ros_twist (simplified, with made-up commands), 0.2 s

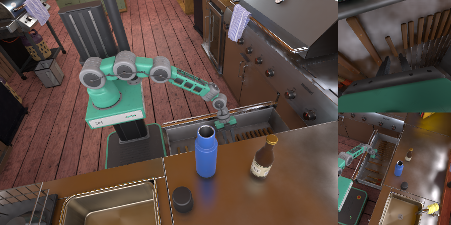R 270 625 535, 39 15 -91, 1 99 17, 31. Camera 904 281 1523, -70 3 -71, 17 98 -13

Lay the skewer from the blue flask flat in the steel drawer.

twist: {linear: {x: -0.010, y: -0.018, z: 0.194}, angular: {x: 0.31, y: 0.00, z: 0.01}}
gripper: {position: 0.071}
